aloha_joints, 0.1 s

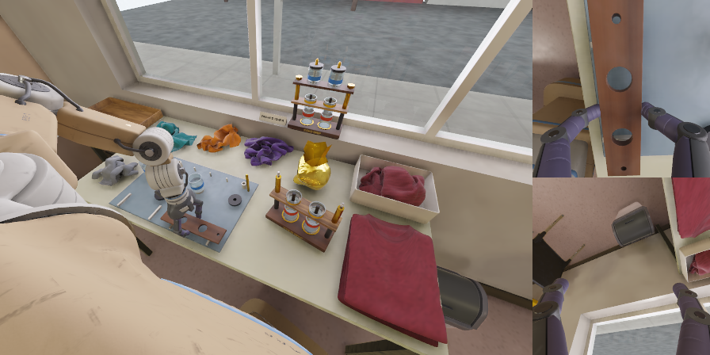R joints -26 133 37 103 -67 16 61, 460 -430 371, 40 -10 -91, 26 97 0, 126, tips 0 -74 146, 0 74 147. L joints 89 80 -124 124 -58 -21 -38, 213 431 41, 0 0 -100, 97 23 0, 44, tips 0 30 146, 0 -30 146. Torso joints 437. Base. Head 36 48. Camera 90 47 627, 54 39 -74, 59 -81 0
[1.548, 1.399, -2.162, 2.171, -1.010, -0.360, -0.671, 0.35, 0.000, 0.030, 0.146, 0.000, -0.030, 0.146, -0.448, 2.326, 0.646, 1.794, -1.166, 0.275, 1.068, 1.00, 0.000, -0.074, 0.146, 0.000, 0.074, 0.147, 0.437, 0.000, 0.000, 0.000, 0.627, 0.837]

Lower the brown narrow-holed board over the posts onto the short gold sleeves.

[1.631, 1.384, -2.099, 2.235, -1.152, -0.301, -0.565, 0.23, 0.000, 0.008, 0.139, 0.000, 0.002, 0.135, -0.449, 2.326, 0.646, 1.793, -1.165, 0.275, 1.068, 1.00, 0.000, -0.074, 0.146, 0.000, 0.074, 0.147, 0.437, 0.000, 0.000, 0.000, 0.626, 0.837]
